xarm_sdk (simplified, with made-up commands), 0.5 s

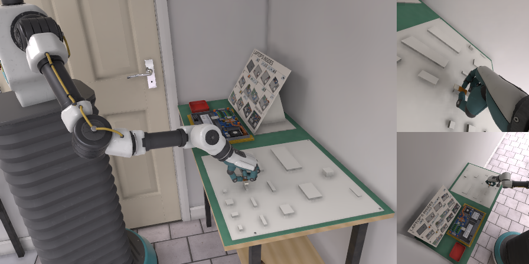R 421 -583 24, 6 -3 -100, 87 -48 7, 2, tips 18 34 106, 19 57 107, 6 43 68, -10 41 61, -21 40 55. Base. Camera -144 -1198 642, 49 74 -46, 81 -58 -7
arm.set_servo_cartesian([421.2, -583.3, 24.4, 176.2, 0.1, 61.2])
arm.set_gripper_position(15)
arm.move_thumb(17.9, 33.7, 106.3)
arm.move_index(18.8, 57.2, 107.5)
arm.move_middle(6.4, 43.5, 68.3)
arm.move_ring(-9.6, 41.3, 60.9)
arm.move_little(-21.2, 40.4, 55.0)
base.move(0.0, 0.0, 0.0)

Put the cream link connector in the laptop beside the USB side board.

arm.set_servo_cartesian([479.8, -484.6, 48.2, 176.2, 0.0, 62.7])
arm.set_gripper_position(0)
arm.move_thumb(18.1, 35.1, 105.1)
arm.move_index(19.4, 54.8, 106.5)
arm.move_middle(6.4, 43.4, 69.0)
arm.move_ring(-9.7, 40.4, 61.4)
arm.move_little(-20.9, 40.4, 54.7)
base.move(0.0, -0.1, 0.0)
